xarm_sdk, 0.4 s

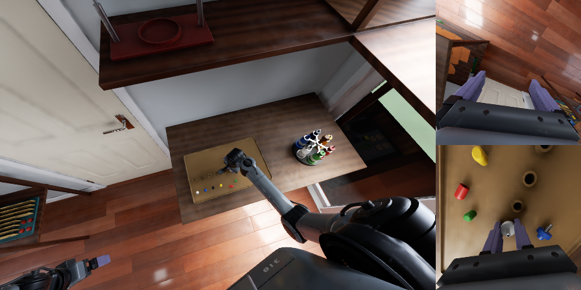R 392 -240 18, 0 0 -100, 96 29 0, 27. L 301 438 252, 0 0 -100, 0 100 0, 94. Base. Head -31 66. Camera 211 -31 943, 35 -22 -91, -52 -85 0
right.set_servo_cartesian([392.0, -240.1, 18.4, 179.9, 0.1, 106.6])
right.set_gripper_position(246)
left.set_servo_cartesian([301.2, 437.7, 251.9, 180.0, 0.0, 180.0])
left.set_gripper_position(850)
base.move(0.0, 0.0, 0.0)
head.move(-31.4, 65.6)

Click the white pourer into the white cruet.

right.set_servo_cartesian([387.2, -254.2, 57.3, 179.8, 0.1, 104.1])
right.set_gripper_position(2)
head.move(-31.3, 65.6)
